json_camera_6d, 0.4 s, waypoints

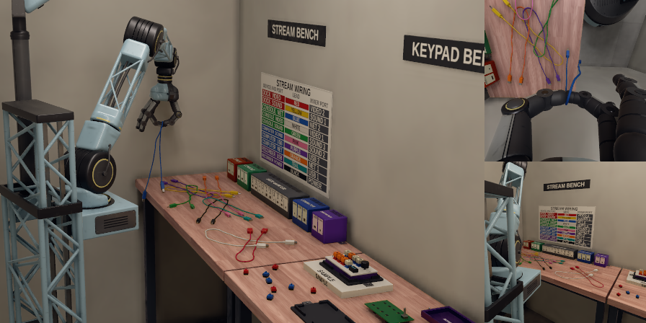R -320 -145 3067, -6 98 21, -94 2 -35, 0, tips 0 -9 158, 30 95 176, 0 7 161, -30 94 176. Base. Camera 818, 1 -97 -23
{"arm": {"position": [-0.320, -0.145, 3.067], "rotation": [0.348, 0.220, -0.911, -0.936, 0.023, -0.352], "gripper": 0.000, "thumb": [0.000, -0.009, 0.158], "index": [0.030, 0.095, 0.176], "middle": [0.000, 0.007, 0.161], "ring": [-0.030, 0.094, 0.176]}, "base": [0.000, 0.000, 0.000]}

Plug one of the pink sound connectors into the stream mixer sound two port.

{"arm": {"position": [-0.318, -0.182, 3.050], "rotation": [0.340, 0.223, -0.913, -0.939, 0.022, -0.344], "gripper": 0.001, "thumb": [0.000, 0.008, 0.146], "index": [0.030, 0.094, 0.176], "middle": [0.000, -0.022, 0.139], "ring": [-0.030, 0.094, 0.177]}, "base": [0.000, 0.000, 0.000]}
